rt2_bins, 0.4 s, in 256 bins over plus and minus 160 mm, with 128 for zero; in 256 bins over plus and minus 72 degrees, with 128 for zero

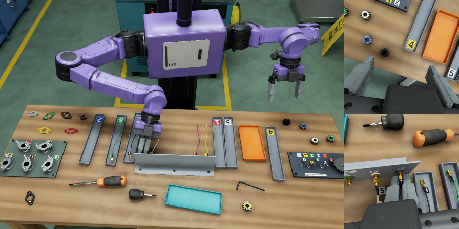R 533 -218 40, 59 -30 -75, -17 -95 25, 9. L 419 331 153, 37 0 -93, 0 -100 0, 94. Base. Camera 1093 -172 950, -62 7 -78, 12 99 0

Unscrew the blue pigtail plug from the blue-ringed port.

0 128 127 127 79 135 126 207 128 128 128 128 128 128 0 128 128 128
